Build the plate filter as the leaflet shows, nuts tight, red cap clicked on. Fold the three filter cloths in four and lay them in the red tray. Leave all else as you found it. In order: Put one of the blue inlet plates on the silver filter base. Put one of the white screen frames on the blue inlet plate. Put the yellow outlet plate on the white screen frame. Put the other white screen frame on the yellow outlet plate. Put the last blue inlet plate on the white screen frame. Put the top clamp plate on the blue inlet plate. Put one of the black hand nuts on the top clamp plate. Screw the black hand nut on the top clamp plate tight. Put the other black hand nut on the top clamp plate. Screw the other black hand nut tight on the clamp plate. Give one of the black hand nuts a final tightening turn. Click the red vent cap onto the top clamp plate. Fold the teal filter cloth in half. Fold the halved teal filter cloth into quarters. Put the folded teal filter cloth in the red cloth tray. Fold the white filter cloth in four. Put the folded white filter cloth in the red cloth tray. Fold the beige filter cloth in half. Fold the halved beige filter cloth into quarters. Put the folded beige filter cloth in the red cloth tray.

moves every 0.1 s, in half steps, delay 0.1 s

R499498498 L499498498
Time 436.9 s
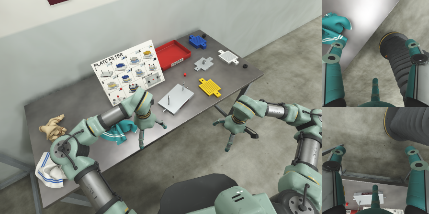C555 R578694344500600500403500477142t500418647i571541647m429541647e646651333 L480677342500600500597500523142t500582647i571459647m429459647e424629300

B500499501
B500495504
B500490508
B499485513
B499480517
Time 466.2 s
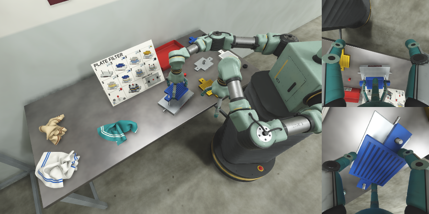C555 R517702426501600500576499435111t500444648i559530648m439531648e575647467 L566677381500600500481500402142t500582647i571459647m429459647e581639317

R504512500
R504512500
R504512500
R503512501
R503512501
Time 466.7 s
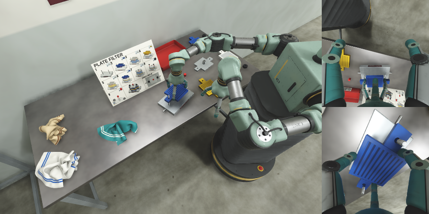C555 R517705426501600500576499435111t500444648i559530648m439531648e575649467 L566677381500600500481500402142t500582647i571459647m429459647e581639317

R503512501
R503512501
R503514501
R503514501
R504514500
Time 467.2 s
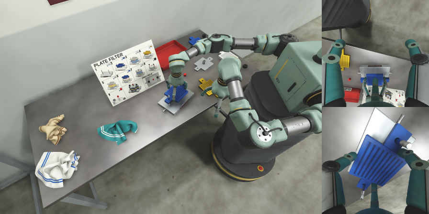C555 R517708426501600500576499435111t500444648i559530648m439531648e575651467 L567677381500600500481500402142t500582647i571459647m429459647e581639317

R504512500
R504512500
R503512501
R502512499
R502512499
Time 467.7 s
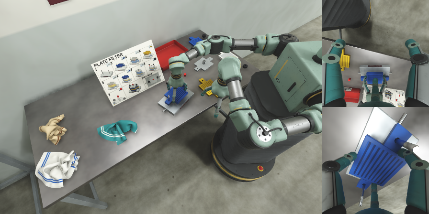C555 R517711426501600500576499435111t500444648i559530648m439531648e575653467 L566677381500600500481500402142t500582647i571459647m429459647e581639317

R503512501
R504512500
R504512500
R504512500
R504512500
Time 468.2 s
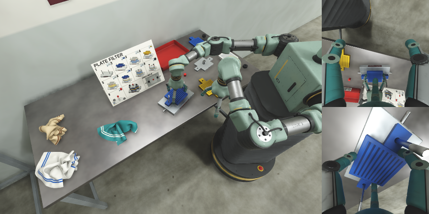C555 R517714426501600500576499435111t500444648i559530648m439531648e575654467 L566677381500600500481500402142t500582647i571459647m429459647e581639317

R504512500
R503512501
R503512501
R502510499
hold
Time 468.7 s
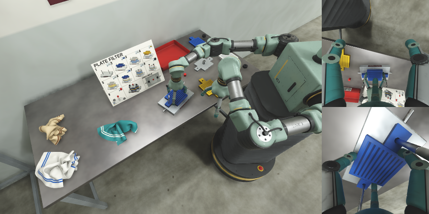C555 R517717426501600500576499435111t500444648i559530648m439531648e575656466 L567677381500600500481500402142t500582647i571459647m429459647e581639317

R504502500
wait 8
R503496501500500500500
hold
hold
hold
hold
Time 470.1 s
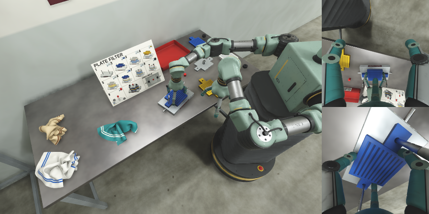C555 R517717426500600500576500435114t500443648i560530648m437532648e575657467 L567677381500600500481500402142t500582647i571459647m429459647e581639317

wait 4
Rt500509500i480491501m521491502
Rt500502500i495498501m505498501
Rt500499500i501501500m499500500
Rt500497500i502501500m498501500
Rt500496500i503501500m498501500
Rt500492500i504503500m496503500
Rt500480500i509508500m494506500
Rt500481499i508508499m494506499
Rt500486498i505506499m497505499
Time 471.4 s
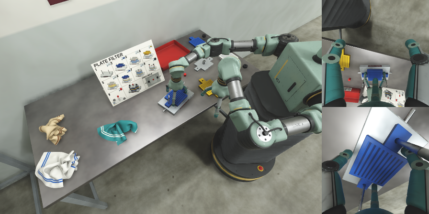C555 R517717426500600500576499435141t500424648i569538648m430538647e575656467 L566677381500600500481500402142t500582647i571459647m429459647e581639317

hold
Rt500497499i501502499
hold
R504494500
R504478500
R504456500m500501500
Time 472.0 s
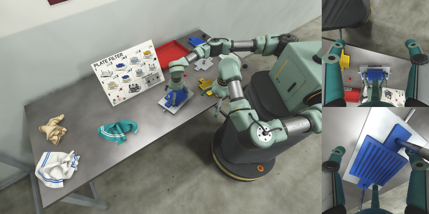C555 R517717426500600500576499435142t500418646i571541646m429540647e575656467 L566677381500600500481500402142t500582647i571459647m429459647e581639317

R504424500
R504402499
R504390499
R504394499
R504412500502500499500
